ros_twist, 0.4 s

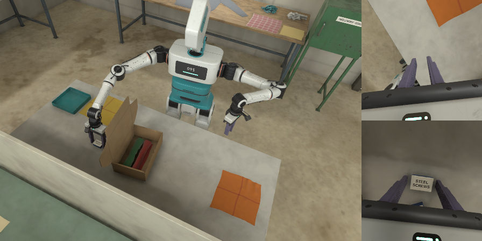R 615 -457 19, 14 -2 -99, -13 -99 0, 81. L 388 323 227, 0 0 -100, 91 -42 0, 30. Base. Camera 1344 238 1327, -64 -14 -75, -30 95 7

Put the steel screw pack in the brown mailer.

right_twist: {linear: {x: 0.000, y: 0.000, z: 0.000}, angular: {x: 0.00, y: 0.00, z: 0.02}}
right_gripper: {position: 0.073}
left_twist: {linear: {x: 0.000, y: 0.000, z: 0.000}, angular: {x: 0.00, y: 0.00, z: 0.00}}
left_gripper: {position: 0.030}
cmd_vel: {linear: {x: 0.000, y: 0.000}, angular: {z: 0.000}}
